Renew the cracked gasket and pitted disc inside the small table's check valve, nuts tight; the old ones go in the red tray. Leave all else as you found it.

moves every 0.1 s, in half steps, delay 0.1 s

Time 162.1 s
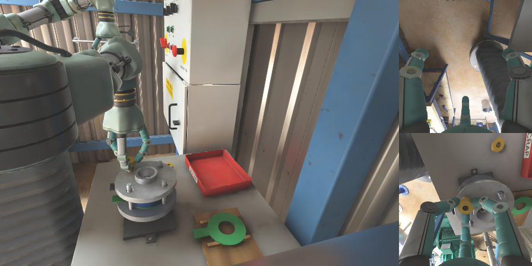C526 R460575361500600500595500469025t500480646i518511646m482510646e460515291 L408533487500600500571500429142t500582647i571459647m429459647e344484516

R498496500500338500500
R498496500500346500500
R498496500500388500500
R498496500500436500500
hold
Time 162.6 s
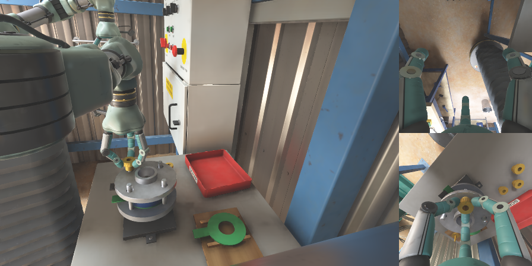C526 R460575361500600500578500562025t500480646i518511646m482510646e460513291 L408533487500600500571500429142t500582647i571459647m429459647e344484516

hold
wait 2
Rt500508497i491493496m509495496
R498496500500502500500t500501500i499500500m501500500
R498496500500514500500t500499500i501501500m499501500
R498496500500532500500t500498500i502501500m498501500
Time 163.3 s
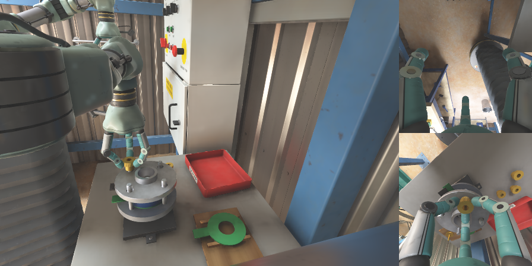C526 R460574361500600500574500567027t500478647i519511647m481511646e460512291 L408533487500600500571500429142t500582647i571459647m429459647e344484516

R498498500500572498500t500497499i503502499m497502499
R498498500500610498500t500497500i503502500m497502500
R496498501500638500500t500497499i502501500m498501500
R496498499500650500500t500498500
R498498498500656500500i501500500m499500500
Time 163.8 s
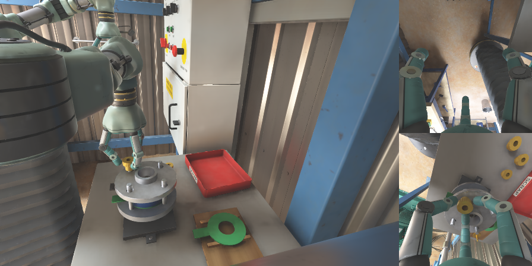C526 R460574361500600500599500511035t500474646i522513646m478513646e460514291 L408533487500600500571500429142t500582647i571459647m429459647e344484516

R498498498500658500500t500499500
R498496498500658500500i501501500m498501501
R498496500500658498500i501501500e503510503
R498496500500658498500
R498498500500658498500
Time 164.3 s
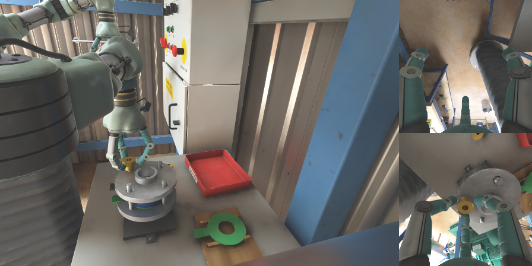C526 R460574361500600500556500417038t500473646i523514646m477513647e460517291 L408533487500600500571500429142t500582647i571459647m429459647e344484516

R496498501500658500500
R496498499500658500500
R498498500500658500500
R498498498500658500500
R498498500500658500500
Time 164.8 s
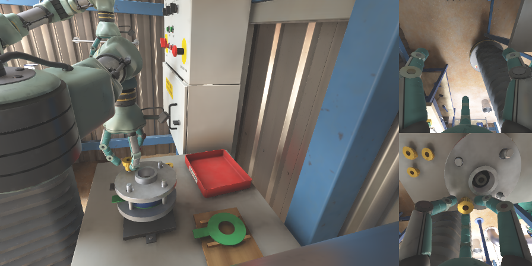C526 R460574361500600500452500412038t500473646i523514646m476513647e460520291 L408533487500600500571500429142t500582647i571459647m429459647e344484516

R498496500500658500500
R498496500500658500500
R496498499500658500500
R498498498500658500500
R498498500500658500500
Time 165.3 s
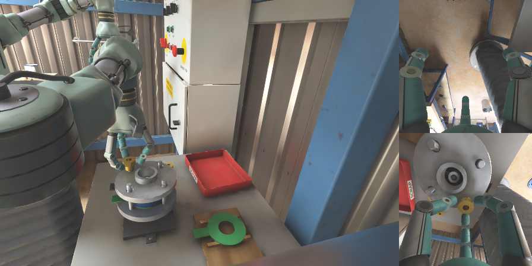C526 R460574361500600500400500503038t500473646i523514646m476513647e460524291 L408533487500600500571500429142t500582647i571459647m429459647e344484516

R498498500498658500500
R498498500498660500500
R498498500500658500500e500524508
R498498500500658500500
R498496498500658500500
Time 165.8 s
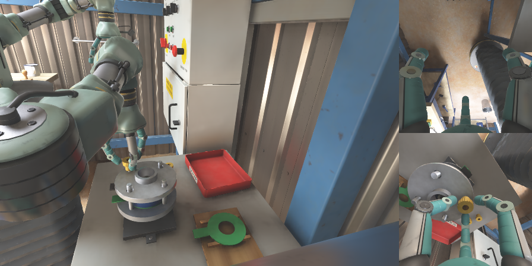C526 R460574361500600500457500590038t500473646i523514646m476513647e460529293 L408533487500600500571500429142t500582647i571459647m429459647e344484516

R496498499500650500500
R498498498500610500500
R498498500500562500500
hold
hold
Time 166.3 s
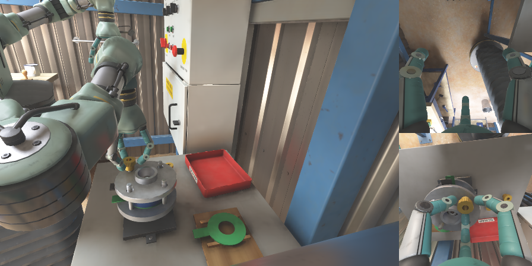C526 R460574361500600500534500594038t500473646i523514646m476513647e459534293 L408533487500600500571500429142t500582647i571459647m429459647e344484516

hold
hold
Rt500504500i497498500m505498500
R496498499500494500500
R496498499500484500500t500504500i497498500m505497500
R498496498500468498500t500504500i496498500m505497500
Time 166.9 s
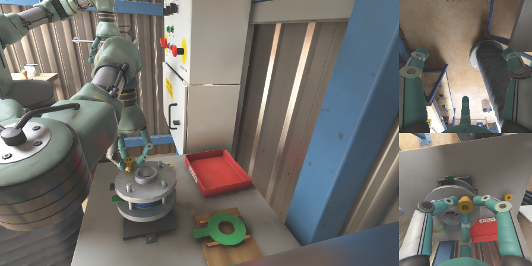C526 R460575361500600500534500594032t500476646i521513646m480512647e459534294 L408533487500600500571500429142t500582647i571459647m429459647e344484516

R498496500500430498500t500504500i496498500m501499500
R498496500500392500500t500499500i496498500
R498498500500362500500t500503499i497497499m506497498
R498498500500350500500t500509496i491493495m513494494
R498498498500344500500t500512495i488491493m516492492
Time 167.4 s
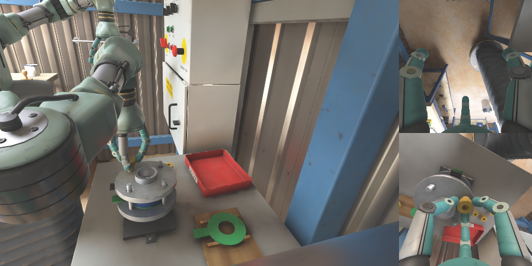C526 R460574361500600500474500597028t500477647i518512647m481510647e459531293 L408533487500600500571500429142t500582647i571459647m429459647e344484516

R498496498500342500500
R498496498500342500500
R498496498500342500500t500512495i487491493m516491492
R498496498500342500500t500513494i485489491m517490490
R498496498500342500500t500515493i483488490m519489489
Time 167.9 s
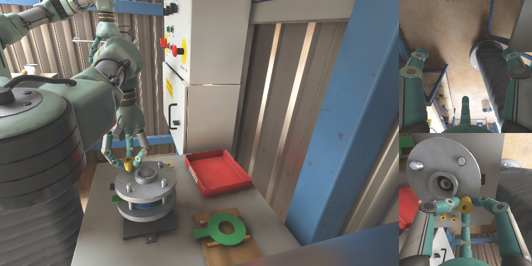C526 R460574361500600500402500522026t500479646i518511646m482510646e460525292 L408533487500600500571500429142t500582647i571459647m429459647e344484516

R498496500500342500500
R498496500502342500500
R500496500502342500500m519489490
R498496500502340500500
R500496500500340500500
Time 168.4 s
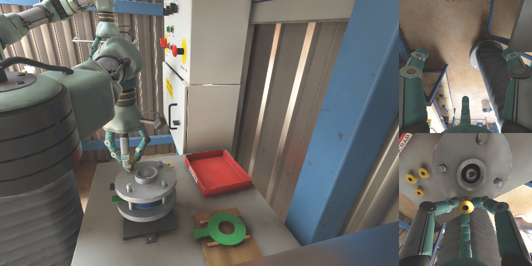C526 R460574361500600500436500423025t500479646i518511646m483510646e460521291 L408533487500600500571500429142t500582647i571459647m429459647e344484516

R498496500500342500500
R498496500500342500500
R498496500500342500500
R498496500500340500500
R498496500502340500500
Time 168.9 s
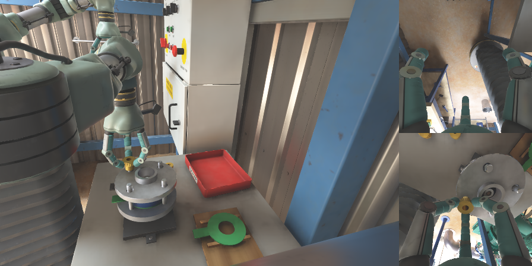C526 R460574361500600500539500408025t500479646i518511646m482510646e460518291 L408533487500600500571500429142t500582647i571459647m429459647e344484516

R498496500502342500500
R498496500500342500500
R498496500500342500500
R498496500500342500500
R498492500500342500500
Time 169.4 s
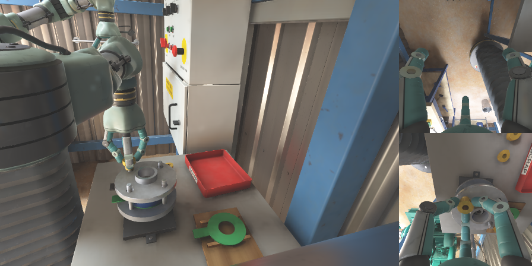C526 R460574361500600500600500493025t500479646i518510646m483510646e460515291 L408533487500600500571500429142t500582647i571459647m429459647e344484516

R496490501500350500500
R496490501500390500500
R496492501500436500500
hold
Rt500510496i488492494m512492494
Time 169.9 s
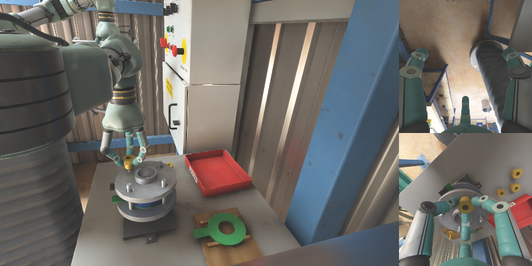C526 R460573361500600500574500567025t500479646i518510646m483510646e460512291 L408533487500600500571500429142t500582647i571459647m429459647e344484516

hold
Rm512491494
hold
R498494500
R498488500
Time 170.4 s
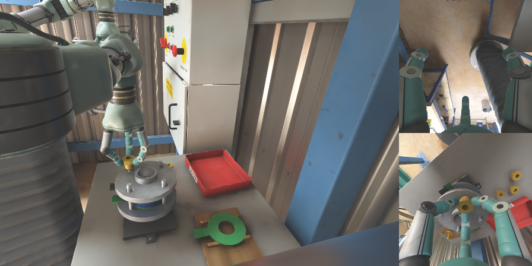C526 R460573361500600500573500568026t500478646i519510646m483510647e460512291 L408533487500600500571500429142t500582647i571459647m429459647e344484516

R498482500
R496474501e501482504
R496464501
R499460504500510500500
R501460512500528500500t500512495i486491493m514490493
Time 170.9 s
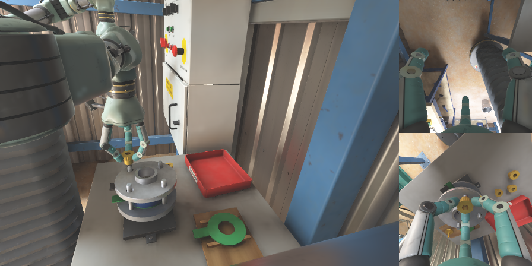C526 R460569361500600500573500568026t500478646i519510646m483510647e460510291 L408533487500600500571500429142t500582647i571459647m429459647e344484516

R503472524500558500500t500514494i484490491m516489491
R505494540500588500500t500515493i482489490m517488490
R507510550500612500500
R508520556500626500500
R508524558500632500500
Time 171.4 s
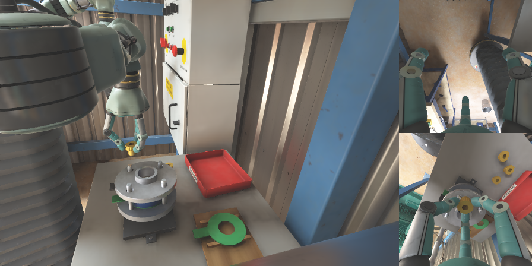C526 R462567368500600500597500524025t500478646i518510646m483509647e463509297 L408533487500600500571500429142t500582647i571459647m429459647e344484516

R508526558500634500500
R508528556500634500500
R507532552500634498500
R504536548500634498500
R506540546500634498500
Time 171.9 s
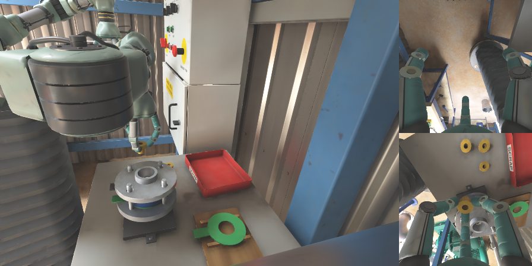C526 R464573379500600500578500437025t500478646i518510646m483509647e469516308 L408533487500600500571500429142t500582647i571459647m429459647e344484516

R505544544502634500500
R505546542502634500500
R505546542500632500500e503568544
R505546542500632500500
R504550538500620498500
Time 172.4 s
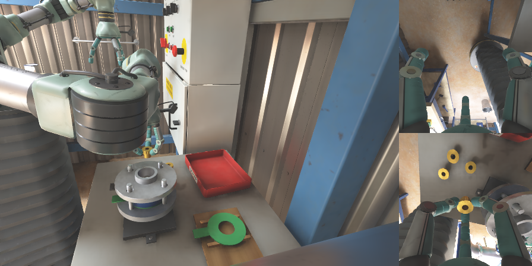C526 R465582388499600500497500400025t500478646i518510646m483509647e471526317 L408533487500600500571500429142t500582647i571459647m429459647e344484516

R502554528500596498500
R500556518500566498500
R500556508
R498556502
R498556500
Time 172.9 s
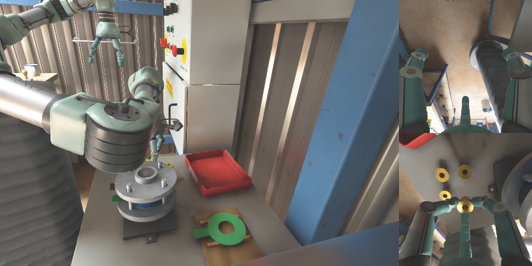C526 R466594393500600500445500416025t500478646i518510646m483509647e470538323 L408533487500600500571500429142t500582647i571459647m429459647e344484516

R498556498
R500556500
R498550498
R498542498
R498528498
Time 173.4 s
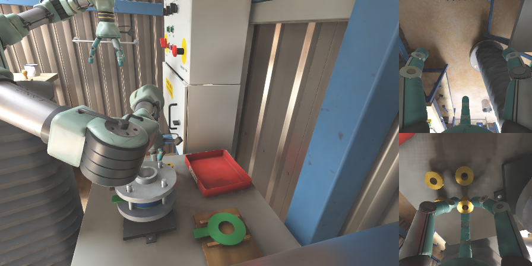C526 R466605393500600500445500417025t500478646i518510646m483509647e468545323 L408533487500600500571500429142t500582647i571459647m429459647e344484516

hold
hold
hold
Rt500512495i487492493m513491493
Rt500504498i495497498m504497498
Rt500499500i501500500m499500500
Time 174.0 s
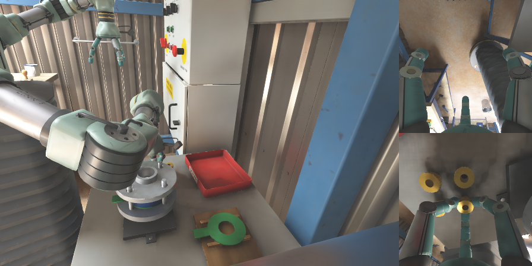C526 R466608393500600500445500417026t500478646i518510646m483509647e467547323 L408533487500600500571500429142t500582647i571459647m429459647e344484516

Rt500498500i502501500m498501500
Rt500497500i503501500m497501500
Rt500496500i503502500m497502500
Rt500488500i510506500m488507500
Rt500487500i512508500m486508500
Rm489507500
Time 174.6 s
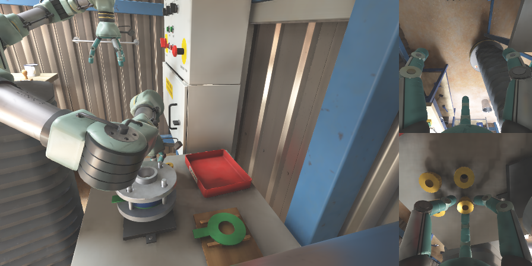C526 R466608393500600500445500417044t500468646i526514646m475514647e467547323 L408533487500600500571500429142t500582647i571459647m429459647e344484516

hold
hold
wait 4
R498490500
R498482500
R498470500
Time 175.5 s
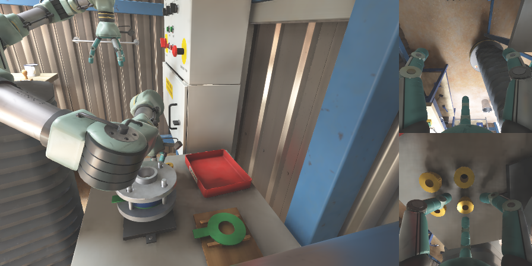C526 R466608393500600500445500417061t500461646i533520646m467519647e467547323 L408533487500600500571500429142t500582647i571459647m429459647e344484516

R500460498
R500448498
R500438498
R498432498
R498430498
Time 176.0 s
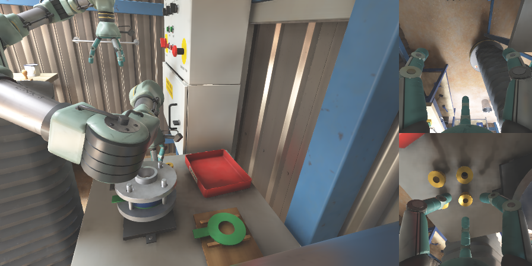C526 R466600393500600500445500417061t500461646i533520646m466519647e469542323 L408533487500600500571500429142t500582647i571459647m429459647e344484516

R498430498
R498430500
R498430500
R500428498
R500422490500502500500
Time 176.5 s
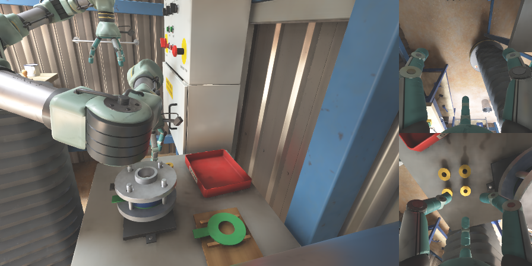C526 R466587393500600500445500417061t500461646i533520646m466519647e471534323 L408533487500600500571500429142t500582647i571459647m429459647e344484516

R501414477500506500500e505458485
R505412448500510500500
R510418416500514500500
R516444386500516502500
R518470367500516502500
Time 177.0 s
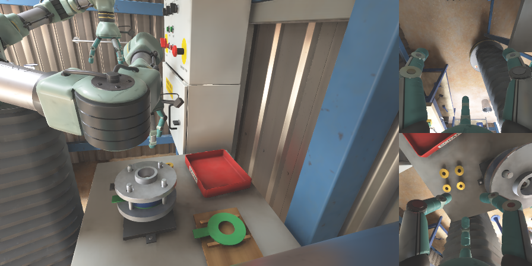C526 R467571387500600500441500419061t500461646i533520646m466519647e471525318 L408533488500600500571500429142t500582647i571459647m429459647e344484516

R521490360500516500500
R519500363498516500500
R515514388498512500500
R509526420498510500500
R505536456
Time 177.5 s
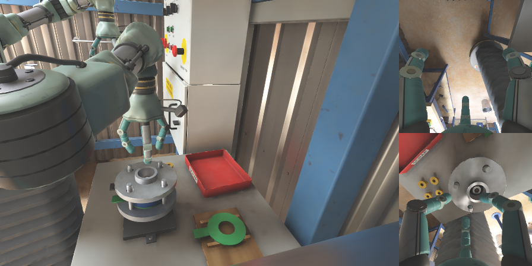C526 R471568360500600500432500426061t500461646i533520646m466519647e460521292 L408533487500600500571500429142t500582647i571459647m429459647e344484516

R502538479
R500538492
R498534498
R498528500
R498522500
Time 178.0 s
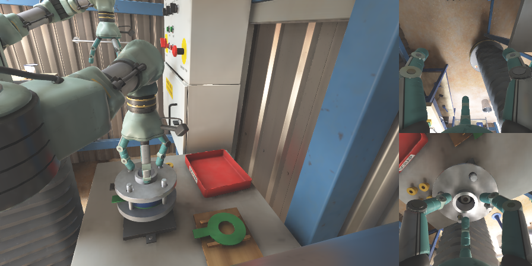C526 R472576355500600500431499428061t500461646i533520646m466519647e456523286 L408533487500600500571500429142t500582647i571459647m429459647e344484516

R498512500
hold
hold
hold
hold
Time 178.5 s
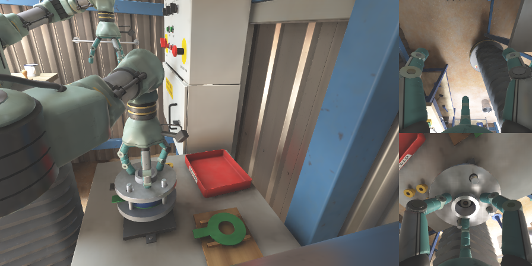C526 R473579355500600500431500428061t500461646i533520646m466519647e456524286 L408533487500600500571500429142t500582647i571459647m429459647e344484516

Rt500508500i493496500m508496499
Rt500504499i495497499m506497498
Rt500517495i479488493m522487492
Rt500501500i497498500m499500500
Rt500511497i486492495m514492495
Rt500526490i469482483m532482483
Rt500538479i456474466m545474466
Rt500538479m544474466
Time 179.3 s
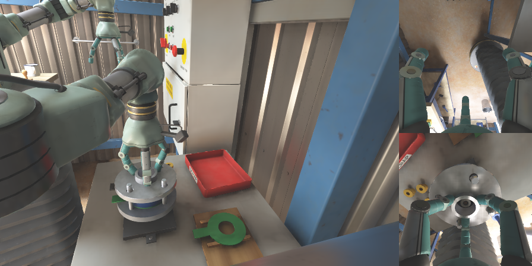C526 R472579355500600500431500428046t500469645i527516645m473516645e456524286 L408533487500600500571500429142t500582647i571459647m429459647e344484516

Rt500537479m544475466
R498494498
R498490498i456475466
R498484498
R496478499
R496470499
R496468501
R496470501
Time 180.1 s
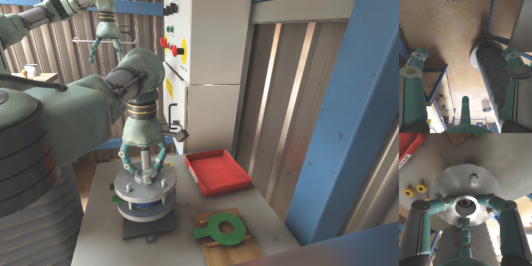C526 R473578354499600500431499428046t500470645i527516645m473516646e456524286 L408533487500600500571500429142t500582647i571459647m429459647e344484516

hold
R496472501
hold
hold
hold
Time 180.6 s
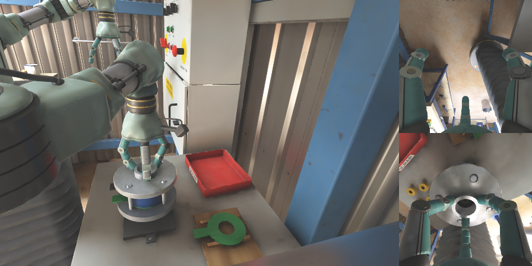C526 R473575354500600500431500428046t500470645i527516645m473516646e456522286 L408533487500600500571500429142t500582647i571459647m429459647e344484516

R496480501
R496472501
R496460501
R497448503
R497440503
